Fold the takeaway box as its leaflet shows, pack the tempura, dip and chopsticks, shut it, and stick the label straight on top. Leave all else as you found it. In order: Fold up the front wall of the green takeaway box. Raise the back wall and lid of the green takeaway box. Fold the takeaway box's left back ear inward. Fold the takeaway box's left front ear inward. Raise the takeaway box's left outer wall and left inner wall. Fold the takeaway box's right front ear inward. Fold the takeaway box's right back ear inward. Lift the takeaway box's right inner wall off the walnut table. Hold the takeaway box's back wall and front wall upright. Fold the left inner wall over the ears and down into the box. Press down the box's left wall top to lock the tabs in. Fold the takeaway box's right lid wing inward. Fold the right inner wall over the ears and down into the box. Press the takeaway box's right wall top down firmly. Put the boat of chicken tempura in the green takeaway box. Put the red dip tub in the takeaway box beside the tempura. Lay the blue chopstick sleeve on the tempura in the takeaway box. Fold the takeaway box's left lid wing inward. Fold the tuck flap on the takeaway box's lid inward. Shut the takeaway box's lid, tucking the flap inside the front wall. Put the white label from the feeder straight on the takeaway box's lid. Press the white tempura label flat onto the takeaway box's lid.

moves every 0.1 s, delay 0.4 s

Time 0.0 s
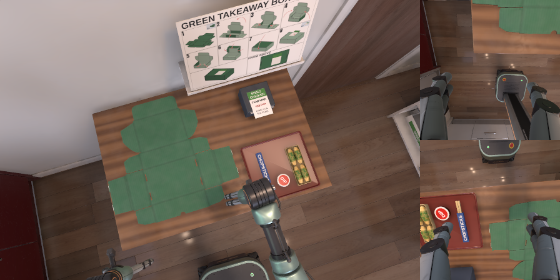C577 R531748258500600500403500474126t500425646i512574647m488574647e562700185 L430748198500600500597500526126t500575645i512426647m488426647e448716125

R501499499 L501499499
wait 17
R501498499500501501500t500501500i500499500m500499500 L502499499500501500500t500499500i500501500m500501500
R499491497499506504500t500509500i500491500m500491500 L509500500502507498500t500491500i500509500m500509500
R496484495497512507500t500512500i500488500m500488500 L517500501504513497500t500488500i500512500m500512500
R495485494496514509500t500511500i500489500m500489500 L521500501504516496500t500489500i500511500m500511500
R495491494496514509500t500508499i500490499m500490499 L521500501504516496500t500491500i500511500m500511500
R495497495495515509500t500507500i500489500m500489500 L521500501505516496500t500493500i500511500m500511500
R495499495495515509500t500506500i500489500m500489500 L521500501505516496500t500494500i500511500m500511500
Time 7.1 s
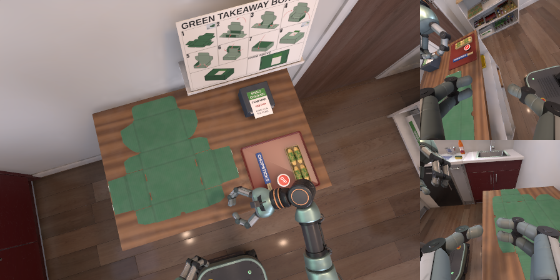C577 R514731248418553478474500597020t500481630i512518630m488518630e582712184 L493731200563569536507541409057t500538636i512464637m488464637e476726110

B553531505
B549529504
B543525504
B534520503
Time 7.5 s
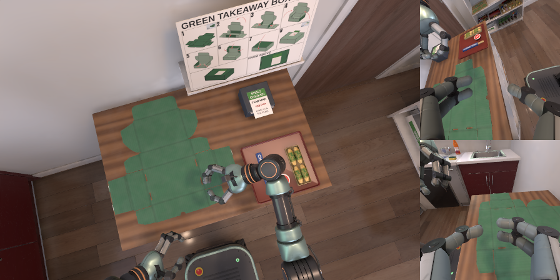C577 R492732266418553477473500596020t500481630i512518630m488518630e564712201 L472732218562569536508540409057t500538636i512464637m488464637e459726125

B524514502
B513508501
hold
hold
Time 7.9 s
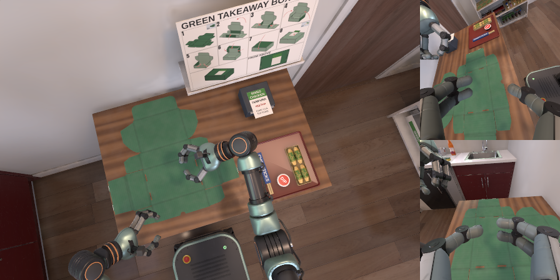C577 R473732282419553476471500596020t500481630i512518630m488518630e545712218 L454732234562569537510540409057t500538636i512464637m488464637e441726141

L503498498
hold
hold
hold
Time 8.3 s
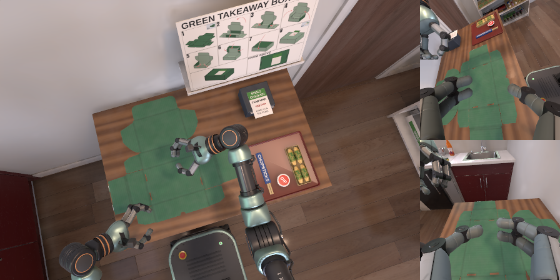C577 R469732285419553475471500596020t500481630i512518630m488518630e539712223 L450732237562569537510540409057t500538636i512464637m488464637e435726146

hold
hold
hold
hold
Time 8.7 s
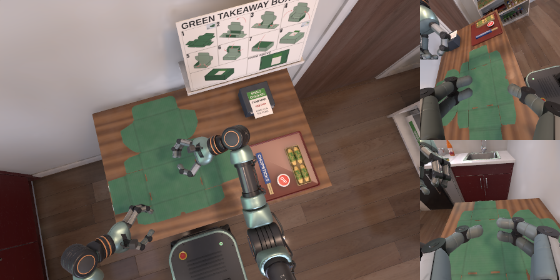C577 R470732285419553475471500596020t500481630i512518630m488518630e539712224 L450732237562569537510540409057t500538636i512464637m488464637e435726146

R500501499 L500501500
R500506500e499506502 L500506500e499507502
R500513500e499514502 L500513499e499515502
R500519499e500520501 L500520499e500521501
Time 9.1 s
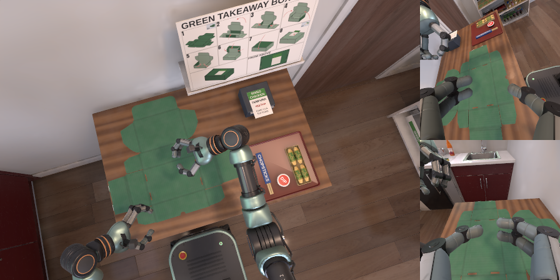C577 R469732285419553475471500596020t500481630i512518630m488518630e539712224 L450731237562569537510540409057t500538636i512464637m488464637e435726146

R500524499e500521500 L500524499e500521499
R500525499e500520500 L501525499e500521498
R501522498e500520501 L501522498e500520500
R501518498e500520501 L500519499e500520501
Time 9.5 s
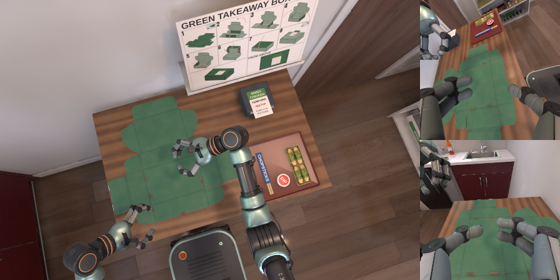C577 R469736285419553475471500596020t500481630i512518630m488518630e539715224 L450736237562569537510540409057t500538636i512464637m488464637e435729147

R500517499e500519501 L500518499e499520502
R500519499e499520501 L500519499e499521501
R500519499e499520501 L500519499e500521501
R500520499e500520501 L500520499e500521501
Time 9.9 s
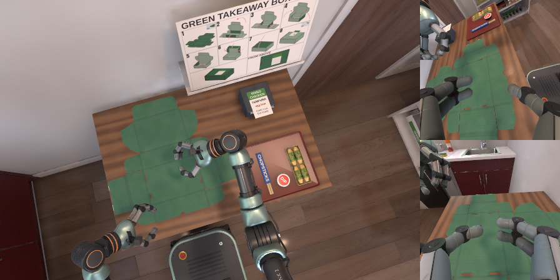C577 R469747285419553475471500596020t500481630i512518630m488518630e539724223 L450747237562569537510540409057t500538636i512464637m488464637e435738146

R500518499e500519501 L501519499e500520502
R500516499e500519501 L501516499e500520502
R501511499e500517502 L500511499e499518504
Re500509502 Le498511503
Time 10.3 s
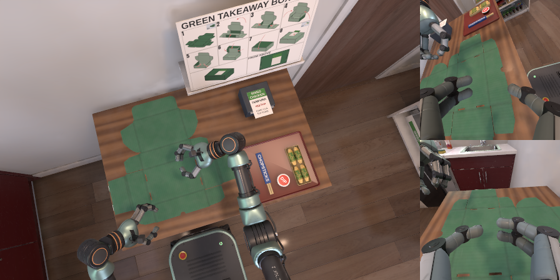C577 R469756285419553475471500596020t500481630i512518630m488518630e539733223 L450756237562569537510540409057t500538636i512464637m488464637e435747146

hold
R500499499
hold
hold
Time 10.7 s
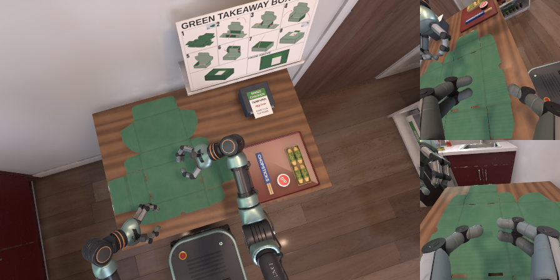C577 R469762285419553475471500596020t500481630i512518630m488518630e539742224 L450762237562569537510540409057t500538636i512464637m488464637e435755146

R489512494500500502500 L496507498500495504500
R478523488499500503500 L492514497499489507500
R474527485499500503500 L490516495499487509500
R475526487499500503500 L490516495500487509500
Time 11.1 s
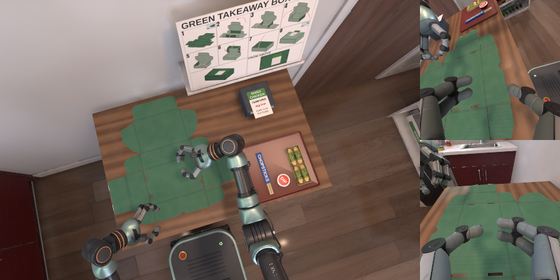C577 R469762285419553475471500596020t500481630i512518630m488518630e539742224 L450762237562569537510540409057t500538636i512464637m488464637e435756147

R481523490499500503500 L491516496500488508500
R486520493 L491518497499489506500
R492516496 L494518499500493504500
R496512497 L496517499500496502500
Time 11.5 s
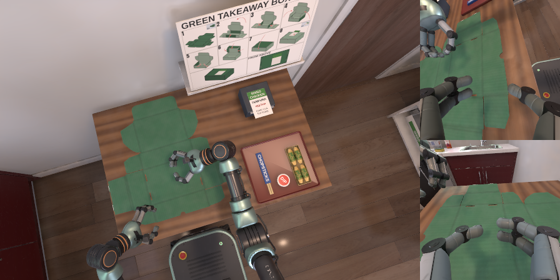C577 R460772281417549475471500596020t500481630i512518630m488518630e534744220 L446768236548575545519541411057t500538636i512464637m488464637e441756142

L498510499
R501501499
hold
L501499499
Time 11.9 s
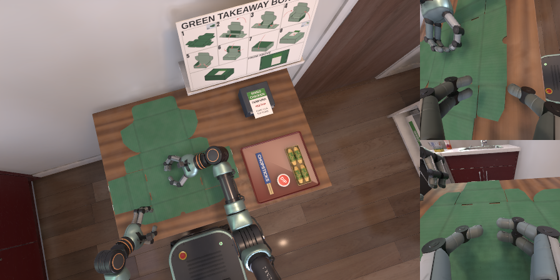C577 R455780279416547474471500596020t500481630i512518630m488518630e531743219 L443776236536579550528542414057t500538636i512464637m488464637e449754136

hold
hold
R500500499500500501500
R500503499
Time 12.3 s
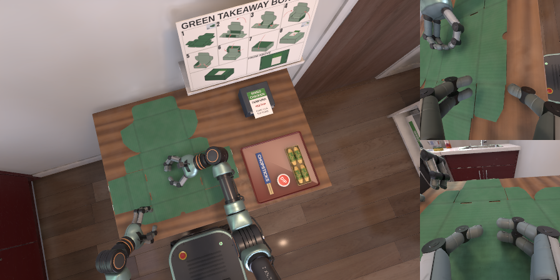C577 R455781278416547474471500596020t500481630i512518630m488518630e530743219 L442778236536579550528542414057t500538636i512464637m488464637e449754135

R500506499
R500506499
R501507499
R502508498m500501502
R500507498
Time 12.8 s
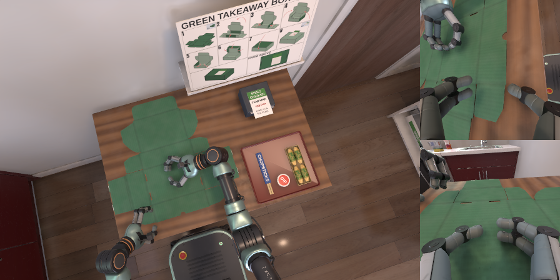C577 R455782278415547474471500596020t500481630i512518630m488518630e531743219 L442778236536579550528542414057t500538636i512464637m488464637e449754135

R497507497
R494507495m500502503
R492507494m500503504
R490506493m500504506
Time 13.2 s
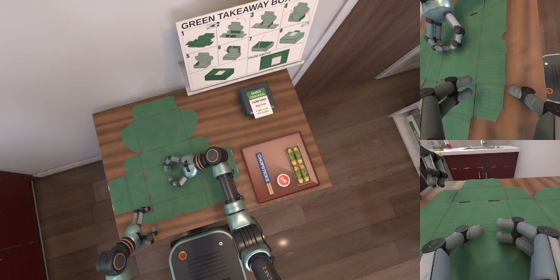C577 R454782279415546475471499596019t500481630i512518630m488517629e530743220 L442777235536579550528542414057t500538636i512464637m488464637e449754135

R490506493m500506507
R492506494
Rm500507507
Rm500508507
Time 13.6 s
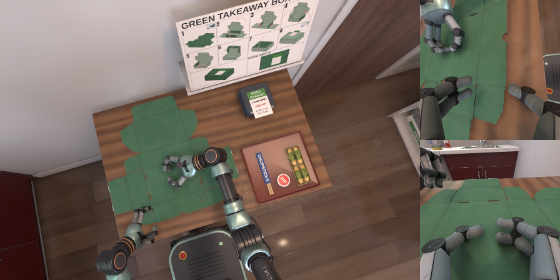C577 R453783279415547475471498596018t500481630i512518630m488515627e529743219 L443777236536579550528542414057t500538636i512464637m488464637e449754135

Rm500509508
hold
Rm500510508
Rm500511508
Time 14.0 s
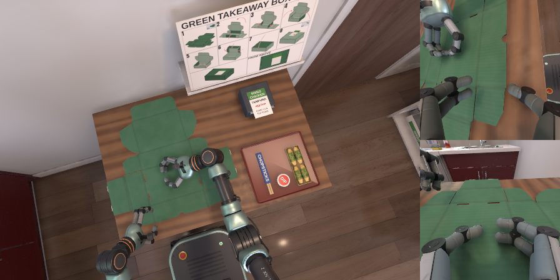C577 R450782278415547475471499596018t500481630i512518630m488515628e528743219 L443777236536579550528542414057t500538636i512464637m488464637e449754135

R498509496m500511508
R498512497m500512508
R498513497
Rm500513508
R499513496498500499500 L499501501500500500500
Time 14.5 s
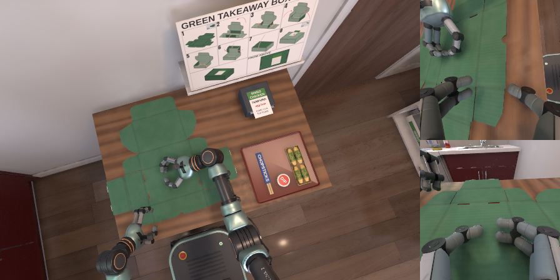C577 R450782278415547475471499596019t500481630i512518630m488516629e528743219 L443777235536579550528542414057t500538636i512464637m488464637e449754135

Rm500514509
Rm500515509
R499514497 L502501502500501498500
R498516497m500516509 L509502504501502495500
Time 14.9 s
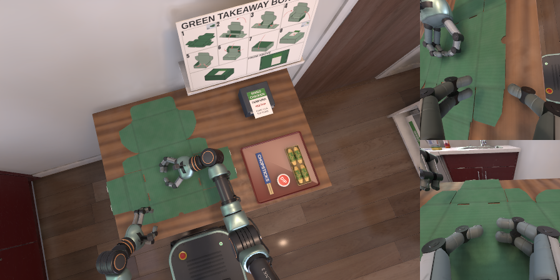C577 R450782278415546475471498596019t500481630i512518630m488516629e528742219 L443777235536579550528542414057t500538636i512464637m488464637e449754135

L510503505501502495500
R499517497m500517510 L505502504
Rm500518510
hold
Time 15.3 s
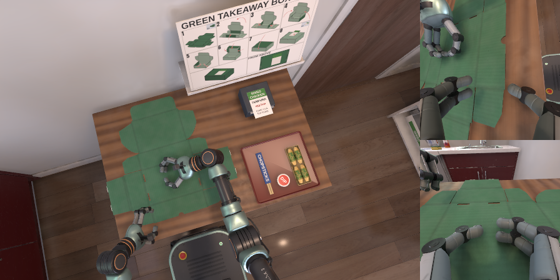C577 R450782278415546476471498596019t500481630i512518630m488516629e528742219 L443777235537578550528542414057t500538636i512464637m488464637e449754135

Rm500519511
Rm500520511
Rm500521511
L498501504
Rm500522511 L497502505
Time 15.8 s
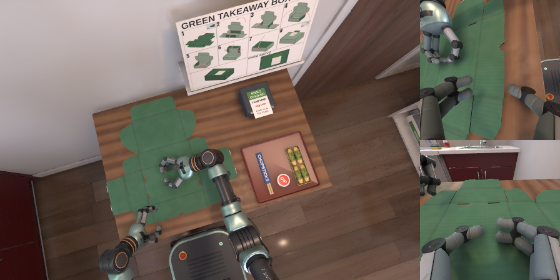C577 R450782278415547476472497596019t500481630i512518630m488516629e527742219 L447778236541576551528542414057t500538636i512464637m488464637e450754136

R499517497
L498501503
Rm500522511
Rm500522511
L498501502
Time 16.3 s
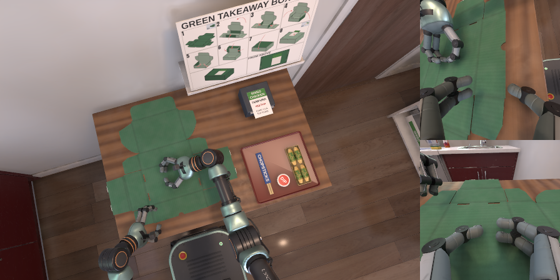C577 R450782277415546476472497596019t500481630i512518630m488516629e527742219 L446778237541576551528542414057t500538636i512464637m488464637e449754136

Rm500522511 L498502502
Rm500523511 L498504502
L499505502
L499505502
L498504502
L498504502
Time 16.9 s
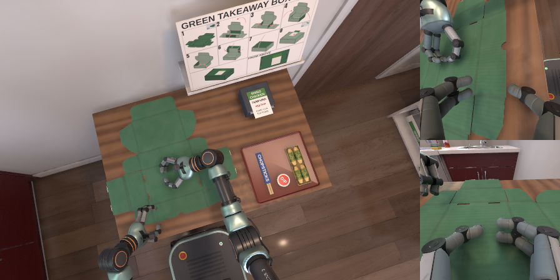C577 R450782277415547476472497596019t500481629i512518630m488516629e528742219 L446778237541576551528542414057t500538636i512464637m488464637e449754136

hold
Rm500523511
hold
hold
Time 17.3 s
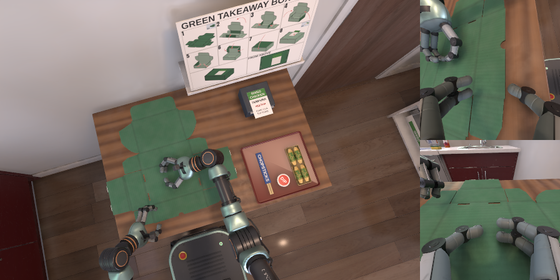C577 R450782277415546476472497596019t500481629i512518630m488517629e528743219 L446780237541576551528542414057t500538636i512464637m488464637e449754136

hold
Rm500524511
Lt500501500
hold
L497501506500500499500t500502501
L494501511500500498500
L493501512499501497500
L494501510
L496501508
L497501507t500498500
